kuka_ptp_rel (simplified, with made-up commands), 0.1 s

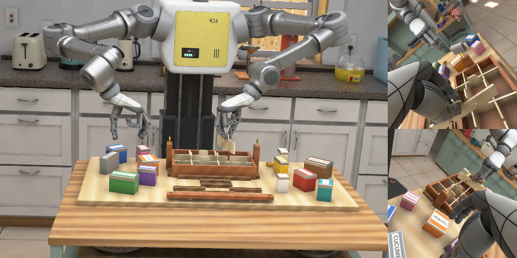R joints 55 67 -54 93 117 -74 -70, 604 -322 161, -1 0 -100, -16 99 0, 68, tips 12 9 134, 26 93 136, 7 93 136, -11 43 71. L joints 86 48 -98 112 84 -24 -4, 590 4 156, 7 -6 -100, -9 99 -7, 0, tips 17 -42 134, 25 -57 136, 7 -57 135, -11 -46 60. Torso joints 829. Base. Camera 2474 -485 715, -94 19 -27, 18 98 5

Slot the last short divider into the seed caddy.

R: GRIP(68.1)
L: PTP_REL {A1 -1.51, A2 0.40, A3 1.57, A4 -0.34, A5 4.69, A6 -1.71, A7 -7.97}
